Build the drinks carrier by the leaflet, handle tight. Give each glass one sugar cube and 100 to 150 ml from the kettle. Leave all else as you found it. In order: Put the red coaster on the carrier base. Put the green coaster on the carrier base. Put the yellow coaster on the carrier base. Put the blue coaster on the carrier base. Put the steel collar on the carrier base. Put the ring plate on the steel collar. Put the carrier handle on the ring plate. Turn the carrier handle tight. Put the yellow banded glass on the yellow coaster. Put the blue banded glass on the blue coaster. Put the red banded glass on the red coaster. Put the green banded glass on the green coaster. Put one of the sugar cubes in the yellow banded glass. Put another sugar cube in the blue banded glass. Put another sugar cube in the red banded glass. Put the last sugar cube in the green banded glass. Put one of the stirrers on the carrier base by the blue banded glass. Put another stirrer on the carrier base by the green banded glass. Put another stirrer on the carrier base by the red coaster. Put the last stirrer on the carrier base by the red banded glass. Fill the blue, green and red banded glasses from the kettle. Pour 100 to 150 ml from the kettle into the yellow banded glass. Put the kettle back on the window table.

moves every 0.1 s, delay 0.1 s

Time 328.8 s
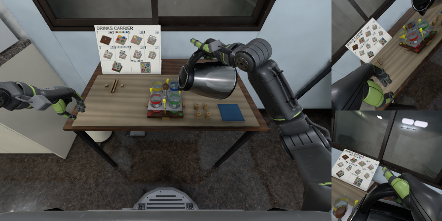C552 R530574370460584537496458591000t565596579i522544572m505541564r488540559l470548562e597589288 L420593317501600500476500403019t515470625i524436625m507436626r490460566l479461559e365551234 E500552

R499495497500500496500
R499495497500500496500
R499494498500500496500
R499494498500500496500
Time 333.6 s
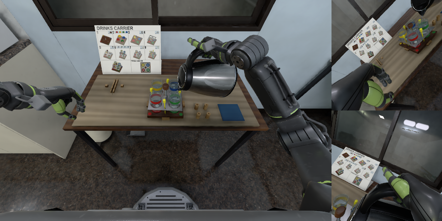C552 R528573370465585538494457590000t565596579i522544572m505541564r488540559l470548562e596588290 L420593317501600500476500403019t515470625i524436625m507436626r490460566l479461559e365551234 E500552

hold
hold
hold
hold
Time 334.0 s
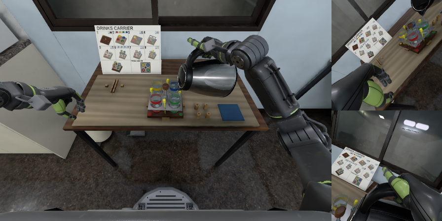C552 R528573370465585538494457590000t565596579i522544572m505541564r488540559l470548562e596588290 L420593317501600500476500403019t515470625i524436625m507436626r490460566l479461559e365551234 E500552

hold
hold
hold
hold
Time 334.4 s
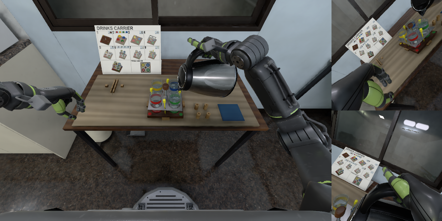C552 R528573370465585538494457590000t565596579i522544572m505541564r488540559l470548562e596588290 L420593317501600500476500403019t515470625i524436625m507436626r490460566l479461559e365551234 E500552

R503496498499500498500
R505497498499500500500
R507499499499500502500
R509501500499500504500
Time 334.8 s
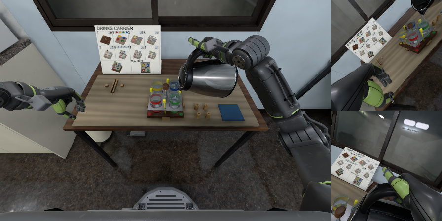C552 R529573370463585538494457590000t565596579i522544572m505541564r488540559l470548562e597588290 L420593317501600500476500403019t515470625i524436625m507436626r490460566l479461559e365551234 E500552

R511503500498500505500
R510503500498500505500
R508501499499500504500e507504492
R506499499499500502500e505502495
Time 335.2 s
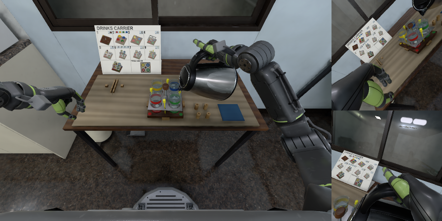C552 R532576371455582536499459591000t565596579i522544572m505541564r488540559l470548562e599591286 L420593317501600500476500403019t515470625i524436625m507436626r490460566l479461559e365551234 E500552

R502498498499500500500e503500498
R497495499e499498503
R491493499e495498507
R485491499e491498510
